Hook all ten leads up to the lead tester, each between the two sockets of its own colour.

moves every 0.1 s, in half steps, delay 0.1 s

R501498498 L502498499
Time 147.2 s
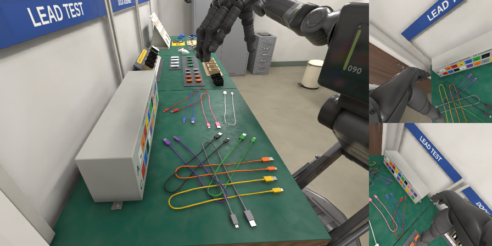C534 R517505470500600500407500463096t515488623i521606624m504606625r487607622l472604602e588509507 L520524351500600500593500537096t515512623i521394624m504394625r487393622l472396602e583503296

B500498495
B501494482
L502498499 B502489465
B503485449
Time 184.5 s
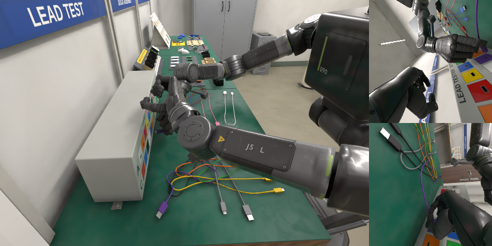C534 R478600383441579487521500402000t517539607i519551608m507545563r489543556l478542551e553572466 L473556367409499542459522412010t518470607i518436608m506456574r490459566l479461559e570545283

R492498500498490509500
R494498502499494504500
R494496500
R494496502
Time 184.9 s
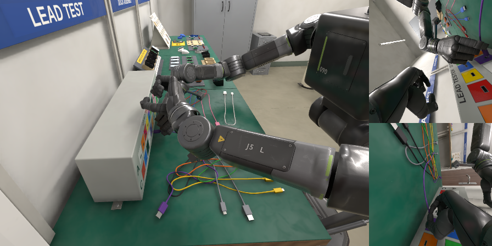C534 R476600383438576483526500404000t517539607i519551608m507545563r489543556l478542551e553573466 L473556367409499542459522412010t518470607i518436608m506456574r490459566l479461559e570545283

R496498501
R494498502t503519487i504482487
Rt504522484i505480484
Rt505525481i506478481
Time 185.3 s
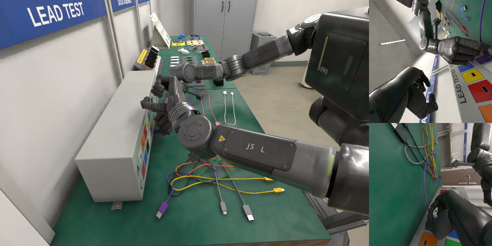C534 R476600383438576483526500404000t517540607i519551608m507545563r489543556l478542551e553572465 L473555367409499542459522412010t518470607i518436608m506456574r490459566l479461559e569545283

Rt505527478i506476478
Rt506529475i507474475 L501498502
Rt506530474i507474474
hold
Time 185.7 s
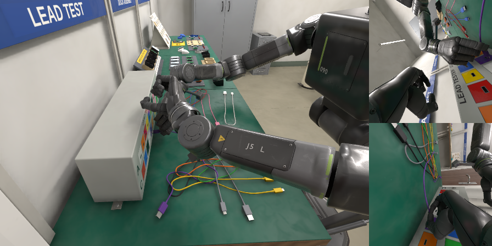C534 R475600383438576483526500404000t517540606i519551607m507545563r489543556l478542551e553572465 L473556367409499542459522412010t518470607i518436608m506456574r490459566l479461559e569545283

R500496500
R506496500
R509498503
R507500508t506527476i507474476
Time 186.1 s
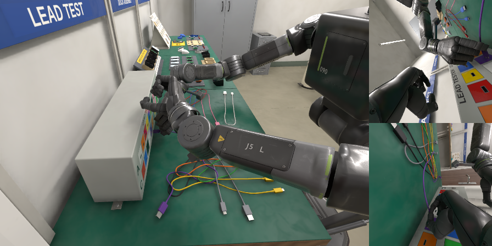C534 R476599383437576483526500404000t517541606i519552608m507545563r489543556l478542551e553572465 L472556367409499542459522412010t518470607i518436608m506456574r490459566l479461559e569545283

R504498513t505524480i506476480m500501499r500501499l500500499
R502496514t504521484i505479484m500501498r500501498l500501498
R501496510t503518488i504482487m500501498
R497496505t503515490i504484489m500500499
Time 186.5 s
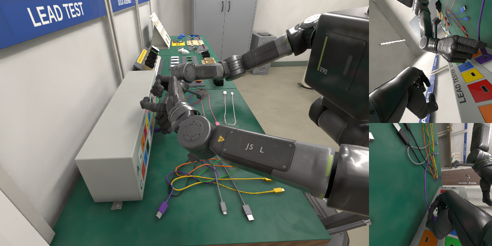C534 R476600385438576483526500404000t517541607i519552608m507546561r490544554l477543549e553573467 L473556367409499542459522412010t518470607i518436608m506456574r490459566l479461559e569545283

R494496502t503516489m500500501r500500501l501499501
R494496502
R494498502t503519486i504482486
R494498502t504522483i505479483m500499501
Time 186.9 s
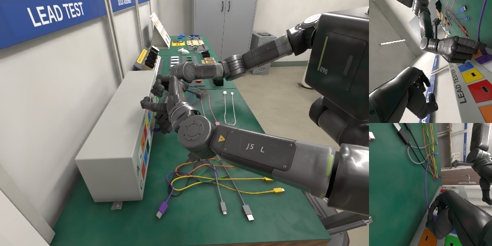C534 R476599385438576483526500404000t517540607i519552608m507546562r490544555l478542550e553572467 L473555367409499542459522412010t518470607i518436608m506456574r490459566l479461559e569545283

Rt505525481i506477480
Rt505527478i506475477
Rt506529475i507473474
Rt506530473i507473473
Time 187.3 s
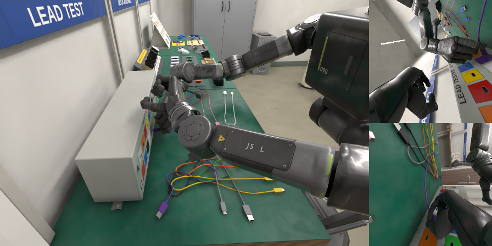C534 R476599385438576483526500404000t517541607i519552608m507545562r490544555l478542550e553572467 L473556367409499542459522412010t518470607i518436608m506456574r490459566l479461559e569545283

hold
Rt506529474
R501498502
R506498500
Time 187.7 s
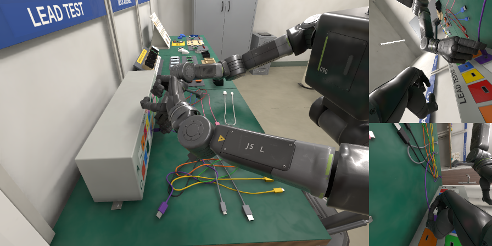C534 R476599385438576483526500404000t517542606i519552608m507545562r490544555l478542550e553572467 L473556367409499542459522412010t518470607i518436608m506456574r490459566l479461559e569545283

R506496500
Rt506527476i507473475
Rt505524480i506475479m500501499r500500499
R501496502t504521484i505478483m500501498r500501498l500501499
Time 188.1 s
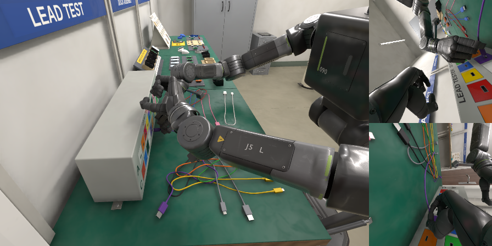C534 R476599385438576483526500404000t517542606i519552608m507545562r490544555l478542550e553573467 L472556367409499542459522412010t518470607i518436608m506456574r490459566l479461559e569545283

Rt503517488i504481487
R496498501t503515490i504484489r500501500
R496498501t503516489m500500501r500500501l501499501
R494496502t503517488i504482487
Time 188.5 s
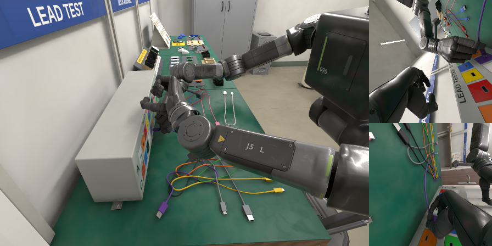C534 R476599385438576483526500404000t517541607i519552609m507546560r490544554l477543549e553573467 L473555367409499542459522412010t518470607i518436608m506456574r490459566l479461559e569545283

R492498500t504521485i505480484
R489498499t505523482i506478481m500499501
R487500498t505526479i506476478
R484500496t506528476i507474476
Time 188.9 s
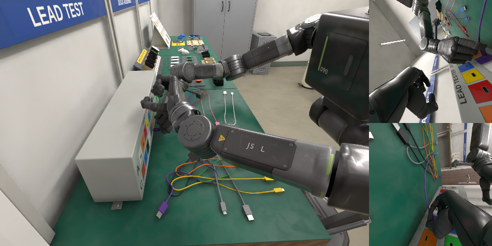C534 R476599385438577483526500404000t517541606i519552608m507545562r490544555l478542550e553572466 L473555367409499542459522412010t518470607i518436608m506456574r490459566l479461559e569545283

R480500498t506529474i507472474
R479498500
R475498501i507472475
R474498504t506528476
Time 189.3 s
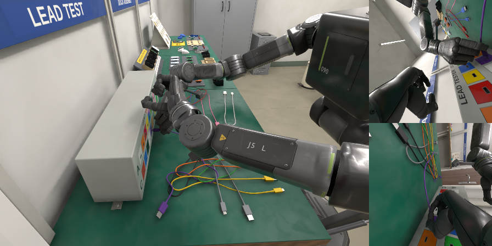C534 R475599384438577483526500404000t517542605i519553606m507545562r490544555l478542550e553572465 L473555368409499542459522412010t518470607i518436608m506456574r490459566l479461559e569545283

R475498506
R475498508t506527477i507471477
R475498506
R476498503
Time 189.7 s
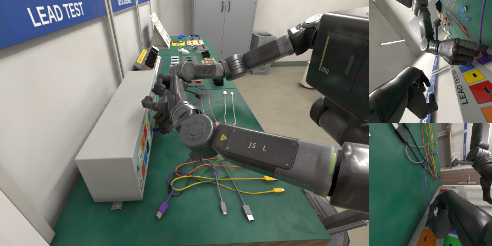C534 R475599384438577483527500404000t518543604i519553606m507545562r490544555l478542550e553572465 L474555367409498542459522412010t518470607i518436608m506456574r490459566l479461559e569545283

hold
R476504503
hold
hold
